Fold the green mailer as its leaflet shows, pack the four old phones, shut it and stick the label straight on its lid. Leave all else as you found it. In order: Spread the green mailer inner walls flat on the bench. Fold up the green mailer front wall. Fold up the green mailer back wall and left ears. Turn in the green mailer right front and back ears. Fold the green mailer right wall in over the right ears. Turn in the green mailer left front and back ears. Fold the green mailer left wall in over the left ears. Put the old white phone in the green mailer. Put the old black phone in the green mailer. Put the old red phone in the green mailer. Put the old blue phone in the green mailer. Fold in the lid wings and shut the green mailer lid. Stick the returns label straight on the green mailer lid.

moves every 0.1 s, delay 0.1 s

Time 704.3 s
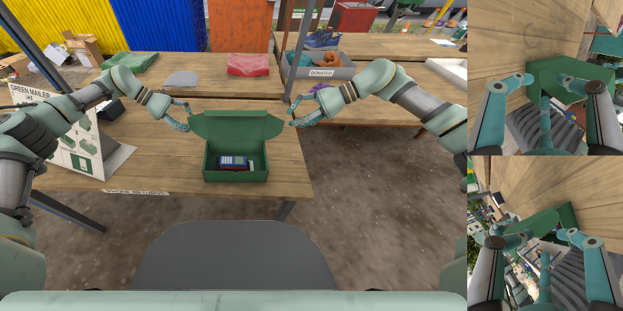C550 R553593367427567513534552421045t500470647i526515647m474515647e622560294 L457604376571571500558441556044t500530647i526485646m474485646e392559309 E500550

R490534503 L513499498
R477519506 L511499498
R470506508e482504518 L510499498
R470501508500500500500e482500518 L509499498
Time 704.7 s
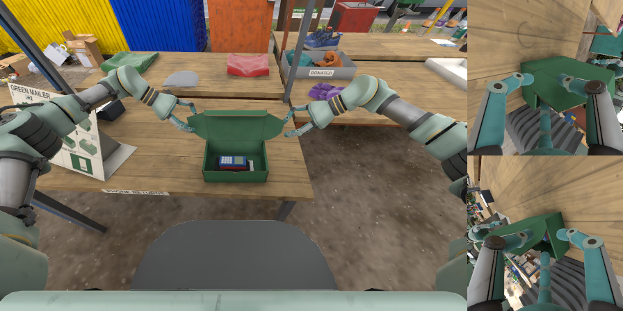C550 R550604369430570514539554426045t500470647i526515647m474515647e620564294 L462604376571571500558441556044t500530647i526485646m474485646e393559310 E500550

R473498507 L510498498
R478498506498502500500 L509499498499499500500
R485499505489511502500 L507499499489489500500
R492500504479521504500 L505500501479479500500
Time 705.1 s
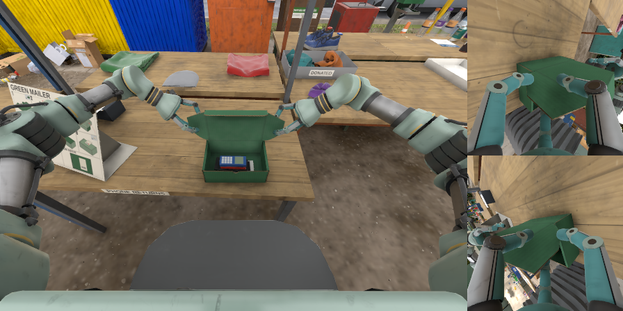C550 R541604372430570514538553424045t500470647i526515647m474515647e615564300 L465604376571571500558442558044t500530647i526485646m474485646e395559310 E500550

R497502502473528505500 L502501502472472500500
R499501501473528506500 L501501501472471500500
R500501497479526505500 L499501497478472499500
R499501493485524504500 L498501492484473499500
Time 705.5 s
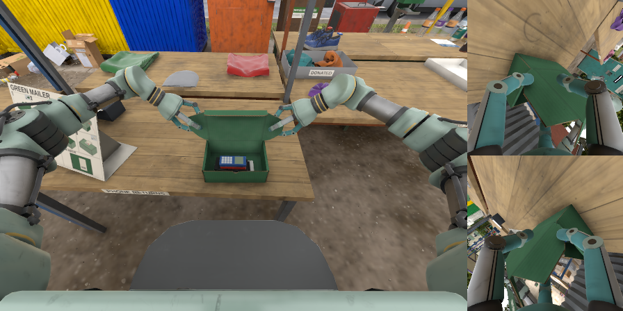C550 R540605373430570514508528404045t500470647i526515647m474515647e613564301 L466605377571571501534466588044t500530647i526485646m474485646e396559311 E500550

R498500489490524503500 L497501487488472498500
R497500487492524503500 L499500483490471498500
R496500486492525503500 L501500481490469497500
R495500487492526504500 L503500482490468496500
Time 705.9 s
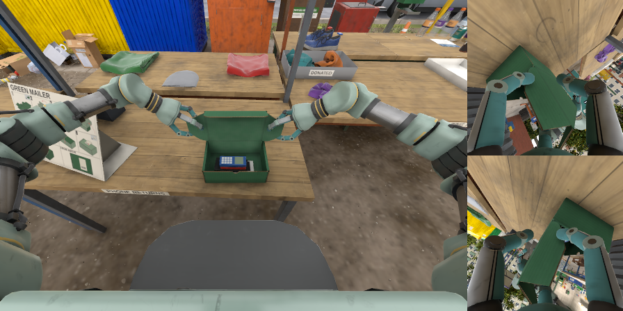C550 R539606370433570526478515403045t500470647i527514647m474516647e618565297 L465606373569571515500479598044t500530647i527487646m474485646e388560305 E500550

R493500488492527505500i499501500 L506501483490467495500i499497500
R492500488493527505500 L508500484490468495500i498496500
R490500489493527506500i498502500m501499499 L511500485491468494500i498495501e493507492
R489500490493527506500 L512500486491467493500i498495501e497513495
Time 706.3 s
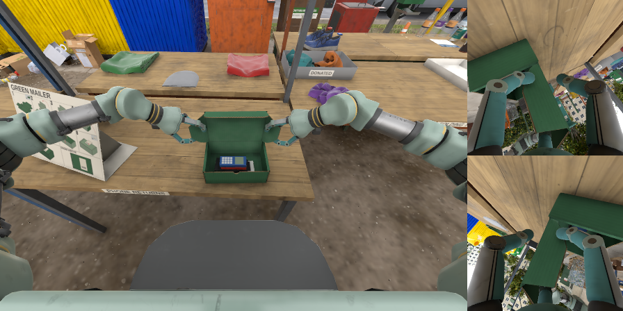C550 R537607367441570540448505415045t500470647i527513647m474516647e622565293 L467606368563570533462491592044t500530647i527487646m474484646e381559299 E500550

R489500491493527507500i497503500 L513501488491467492500
R488500493493526507500m500499500 L513500491491467492500i497495500
R489499495494525507500 L513500493492469492500
R489499496494523507500i497504500 L513500494493471492500
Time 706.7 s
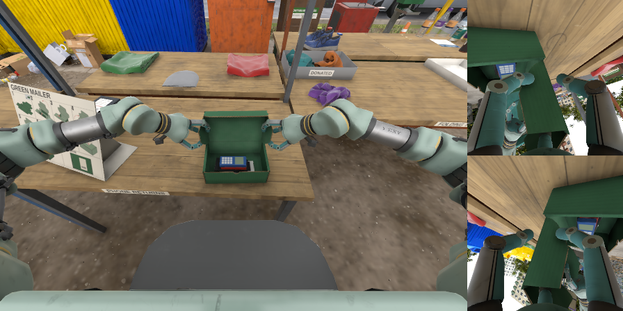C550 R534607364450569552424493435044t500470647i527513647m474516646e622567293 L471607365553569549429505570044t500530647i526486647m474485646e380562298 E500550

R492499497496520506500i497505500m500498500 L511500497495476493500
R493499498497515505500 L508499498496482494500i498493500
R496499499498509504500i497507500 Li498491501
Ri497508501m501496500 L502499499499495498500m502504500
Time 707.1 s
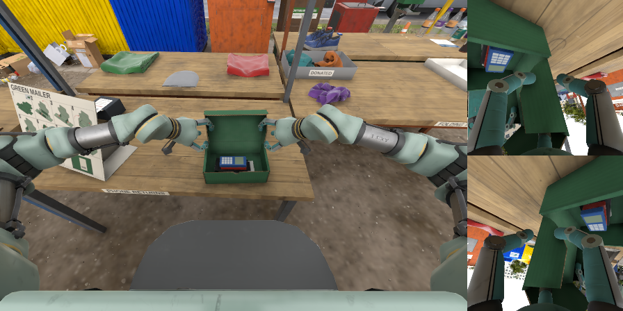C550 R531607364459569559412486455044t500470647i527510646m473517647e618570296 L474607364544569558414514548044t500530647i526489646m473482647e384567301 E500550

Ri497509501m502495500 Li498489501
Ri498510501 Lm502505500
Ri498511501 Li499488501m503506500
Ri498512501m503494499 Li499487501
Li499486501m503506499
Ri497513501m503493499 Li499485501m504507499
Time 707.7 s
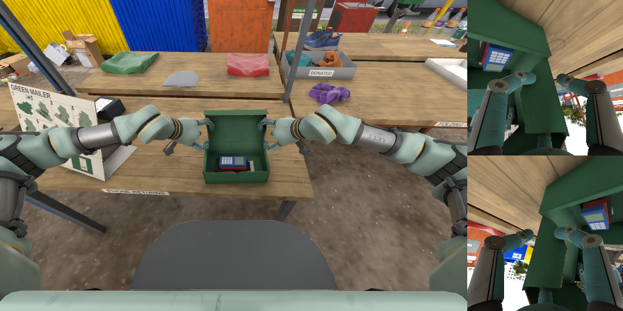C550 R531607364459570559411486456044t500470647i527510646m473517647e617571297 L474607364542569559412514546044t500530647i526489646m473483647e385567302 E500550

R500500499500500502500i497514501m503493499
Ri497515501 Li498484501
Rm503492499 Li498483502m504507499
Ri497516502 Li498482502m504508499
Ri497517502 Li498482501
Ri497518501m504491499 Li498481501
R501500500500496501500t500493500i505523500m497495499 L498499500500504498500t500507500i505476500m497504499
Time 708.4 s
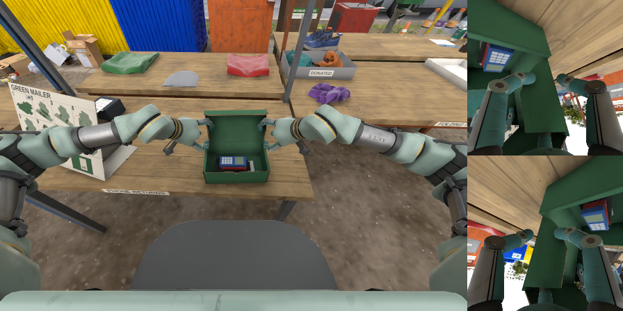C550 R531607364460570559411486456044t500470647i526510646m473517647e617570297 L474607364541570558412513546044t500530647i526488646m474483647e385567302 E500550

R505499501502488499500t500484500i514529500m487500500e507495494 L494499501502512501500t500516500i515471499m488499499
R509499502505478496500t500484500i519532499m484502500e513488490 L490498502505522504500t500516500i519469498m484497499
R512497503508469493500i518523498m486503500e514484490 L488497503508531506500i520473497m485498499e485483488
R513496504511464491500i505496500m495506500e511480493 L487496504511536509500i506501500m493495500e488478492
